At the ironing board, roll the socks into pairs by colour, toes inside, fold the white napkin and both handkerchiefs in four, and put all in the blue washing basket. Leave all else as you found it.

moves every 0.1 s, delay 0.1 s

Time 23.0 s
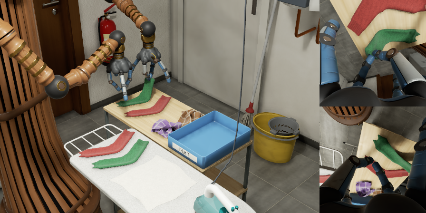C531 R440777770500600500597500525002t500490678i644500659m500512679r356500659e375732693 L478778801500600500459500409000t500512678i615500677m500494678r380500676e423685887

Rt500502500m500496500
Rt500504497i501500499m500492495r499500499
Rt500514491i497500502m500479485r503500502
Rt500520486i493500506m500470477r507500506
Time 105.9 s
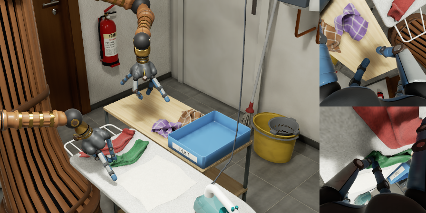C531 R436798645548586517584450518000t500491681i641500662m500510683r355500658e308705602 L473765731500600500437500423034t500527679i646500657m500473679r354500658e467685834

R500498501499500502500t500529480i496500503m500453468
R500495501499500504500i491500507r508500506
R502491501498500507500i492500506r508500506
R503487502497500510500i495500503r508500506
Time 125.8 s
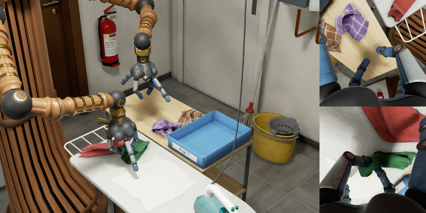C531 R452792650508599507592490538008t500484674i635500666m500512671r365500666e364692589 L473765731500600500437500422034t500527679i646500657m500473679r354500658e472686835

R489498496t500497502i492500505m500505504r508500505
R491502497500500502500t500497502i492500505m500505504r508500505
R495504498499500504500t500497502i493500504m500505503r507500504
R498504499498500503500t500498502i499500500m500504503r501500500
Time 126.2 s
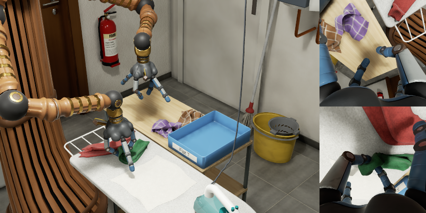C531 R449793649505600507592493538018t500480676i626500672m500518676r374500672e362692588 L473765731500600500437500422034t500527679i646500657m500473679r354500658e472686835

R499504500499500502500t500498502i505500497m500504502r495500497e509498503
Ri510500494r490500494
Ri510500494r490500494
Ri509500494r491500494
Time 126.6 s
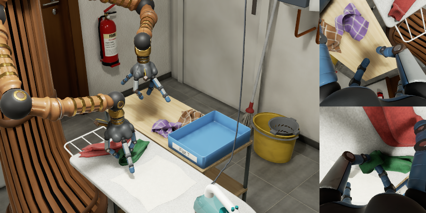C531 R449794649503600506592495538024t500478678i633500668m500521678r367500668e364692588 L473765731500600500437500422034t500527679i646500657m500473679r354500658e472687835

Ri507500495m500501501r493500495
Ri505500496r495500496
Rt500495500i508500493m500505501r492500493
R500500500i507500494r493500494
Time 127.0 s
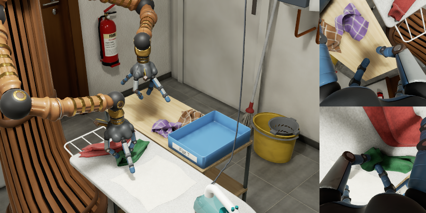C531 R449794649503600506592495538026t500477678i641500662m500523679r359500662e364692588 L473765731500600500437500422034t500527679i646500657m500473679r354500658e472686835

hold
hold
hold
R499502500
R499504500500500499500
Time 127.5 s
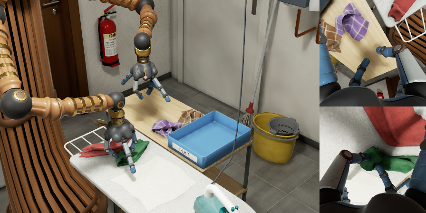C531 R449795649503600506592495538034t500473678i646500658m500527679r354500658e364692589 L473765731500600500437500422034t500527679i646500657m500473679r354500658e472686835

R500504501
R500504501500500499500
R499504500
R499504500500500499500
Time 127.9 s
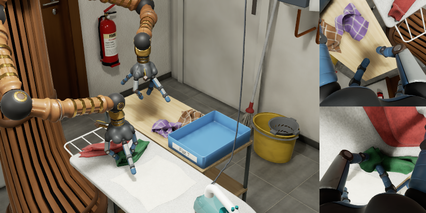C531 R449797649504600506592494538034t500473678i646500658m500527679r354500658e364693589 L473765731500600500437500422034t500527679i646500657m500473679r354500658e472686835

hold
hold
hold
R499500499501500500500t500504500m500495500
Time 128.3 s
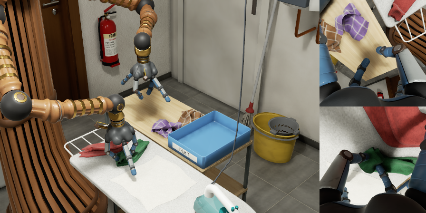C531 R449798649505600506592493538034t500473678i646500658m500527679r354500658e364694589 L473765731500600500437500422034t500527679i646500657m500473679r354500658e472686835

R499500499502500501500
Rt500504500m500495500
Rt500504501m500495500
Rt500504500m500495500
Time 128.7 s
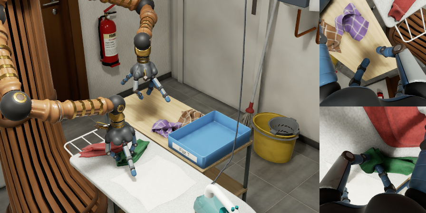C531 R449798649504600508592493538024t500478679i646500658m500521679r354500658e364694589 L473765731500600500437500422034t500527679i646500657m500473679r354500658e472687835

Rt500505500m500494500
Rt500506500m500494500
Rt500505500m500494500
Rt500506499m500494499
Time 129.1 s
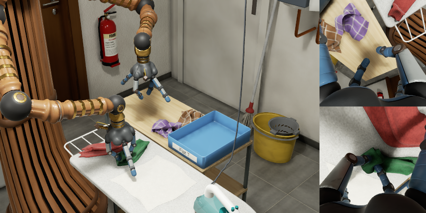C531 R449798649504600508592493538013t500484679i646500658m500516680r354500658e364694589 L473765731500600500437500422034t500527679i646500657m500473679r354500658e472687835

Rt500506499m500493499
Rt500506500m500493499
Rt500506500m500493499
Rt500502499m500491500
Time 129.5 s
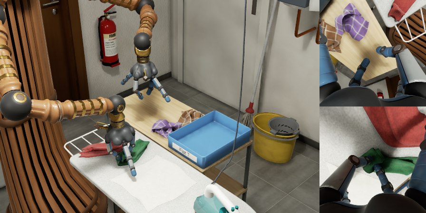C531 R449798649504600508592493538007t500486681i646500658m500513681r354500658e364694589 L473765731500600500437500422034t500527679i646500657m500473679r354500658e472686835

Rt500513493i497500502m500481490r503500502
Rt500523486i494500505m500468478r507500506
Rt500530481i492500506m500460467r508500506
Ri492500506r508500506
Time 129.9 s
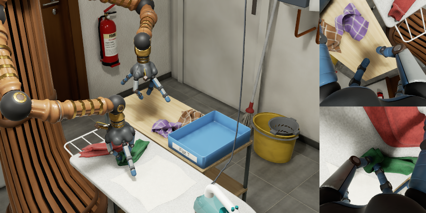C531 R449798649504600508592493538003t500488680i641500662m501511682r360500662e364694589 L473765731500600500437500422034t500527679i646500657m500473679r354500658e472687835

Ri492500506m499460469r508500506
R500499501498500503500i492500505r508500505
R501498501497500507500i492500505r508500505
R503497502496498510500i492500505r508500505
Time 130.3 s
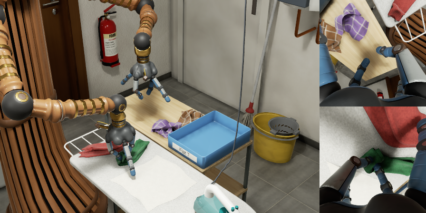C531 R449797649499600505592499538003t500489680i631500668m500511681r370500669e368693591 L473765731500600500437500422034t500527679i646500657m500473679r354500658e472686835

R503496503495497512500i493500504r508500504
R503496504494496513500i494500504r507500504
R504496504493495514500i494500504r507500504
R504496504493495513500i494500503
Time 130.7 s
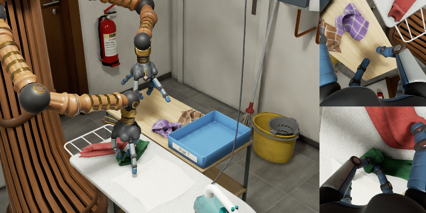C531 R451796650479598496588520543003t500488680i623500673m500511681r378500673e384689599 L473765731500600500437500422034t500527679i646500657m500473679r354500658e472686835

R503497504494495511500i493500504r505500503e536492526
R501498502496497507500i494500503m500461470r505500503e523494518
hold
hold
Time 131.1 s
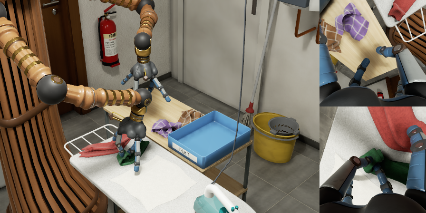C531 R452795651469594490583532545003t500488680i616500677m500510681r384500677e393687605 L474765731500600500437500422034t500527679i646500657m500473679r354500658e472686835

R498499500r501500500
hold
hold
hold
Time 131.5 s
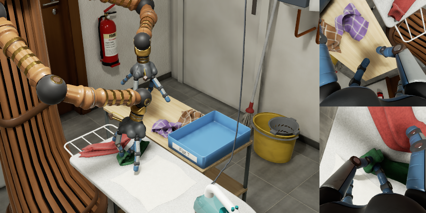C531 R452795651469595490583532545003t500488680i616500677m500510681r385500677e393687605 L473765731500600500437500422034t500527679i646500657m500473679r354500658e472686835

hold
hold
hold
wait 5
R500499500499499502500
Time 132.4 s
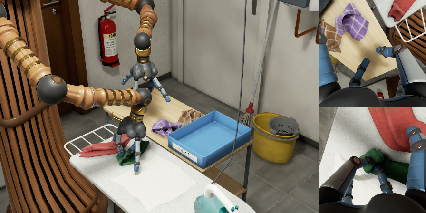C531 R452795651469595490583532545003t500488680i616500677m500510681r385500677e393687605 L473765731500600500437500422034t500527679i646500657m500473679r354500658e472686835

R501499500498498503500
R503500501496497505500
R505501502494496507500
R506501504493496509500
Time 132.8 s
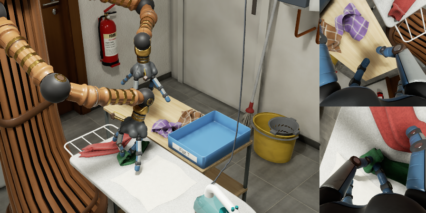C531 R453795651464592485579539547003t500488681i616500677m500510681r385500677e400687612 L473765731500600500437500422034t500527679i646500657m500473679r354500658e472686835

R506501504493495510500
R507501505493494510500
R506501505493494509500
R505502505493494508500
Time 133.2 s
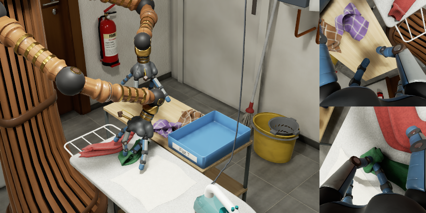C531 R456796652452583473568555548003t500488681i616500677m500510681r385500677e411688628 L474765731500600500437500422034t500527679i646500657m500473679r354500658e472686834

R504502505494494507500
R503502504496496504500
R501501502497497502500
hold
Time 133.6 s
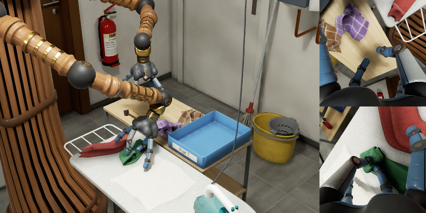C531 R458797654446576463559565548003t500487681i616500677m500509680r385500677e416690640 L473765731500600500437500422034t500527679i646500657m500473679r354500658e472686834

hold
hold
hold
R499499500
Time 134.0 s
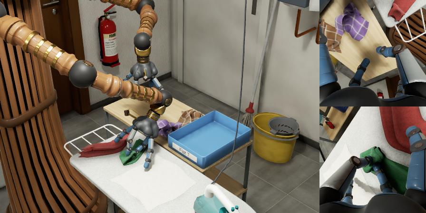C531 R458797654447576462559565548003t500487681i616500677m500509680r385500677e416690640 L473765731500600500437500422034t500527679i646500657m500473679r354500658e472686834

hold
hold
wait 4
R499499500t500525483i503500499m500467475r497500499
R500499501501500499500t500506493i514500493m500490489r486500493
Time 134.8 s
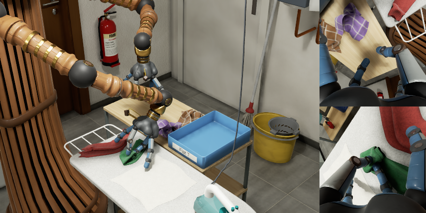C531 R459797654447576462559565548003t500487681i616500677m500509680r385500677e416689640 L473765731500600500437500422034t500527679i646500657m500473679r354500658e472686834

R501498502t500486498i524500486m500516498r480500489
R502497503502499498500t500479499i522500486m500526502r478500487
R502497503504499496500t500479500i517500487m501528501r482500487
R501495502505499493500t500487500i508500493m501517501r488500490
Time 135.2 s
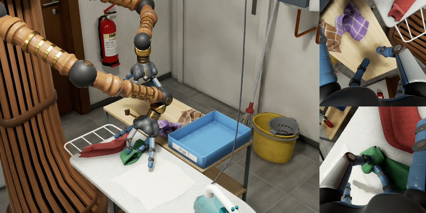C531 R460796655449578464560563550034t500472679i639500664m500525679r363500665e415688638 L473765731500600500437500422034t500527679i646500657m500473679r354500658e472686834

R500494501507500491500t500496500i505500496m500511500e492491473
R499492500509501490500i505500496m500507501e489490468
R498491499509501490500t500501500i504500496
R497492499509501489500m500499500
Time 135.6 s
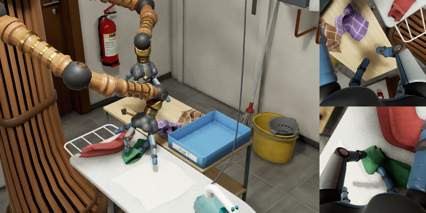C531 R461794656461588472568548556054t500464679i645500658m500538679r355500658e409684623 L473765731500600500437500422034t500527679i646500657m500473679r354500658e472686834

R496493498510501489500m500497500
R495493497510500489500i504500497
R495493496509500490500i503500497m500498500
R495494496508501491500i503500497
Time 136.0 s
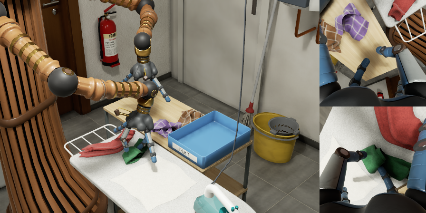C531 R460791656476596485574528561051t500465679i645500659m500536679r354500657e398684608 L473765731500600500437500422034t500527679i646500657m500473679r354500658e472686835

R496497497505501494500i501500499
R497498498503500497500
R498499500502500499500
hold
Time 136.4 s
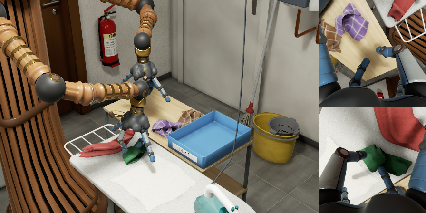C531 R460790655484598491576518562051t500465679i646500657m500535679r354500657e392684603 L473765731500600500437500422034t500527679i646500657m500473679r354500658e472686835

hold
hold
hold
hold
R498500500501501498500t500494500m500506500
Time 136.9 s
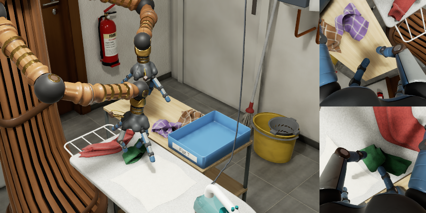C531 R460790655484598492577518562051t500465679i646500657m500535679r354500657e392684603 L473765731500600500437500422034t500527679i646500657m500473679r354500658e472686835

R498501500502502497500t500489500m500511500e496501496
R497503500503503495500m500510500
R496505500505505494500
R496507499505504494500
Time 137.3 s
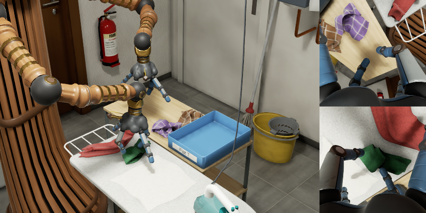C531 R459792655490599497581509558071t500454679i646500657m500545679r354500657e387686599 L473765731500600500437500422034t500527679i646500657m500473679r354500658e472687835

R497507499504502495500
R498507499502501496500
R498507499502501498500
R498507500502500498500
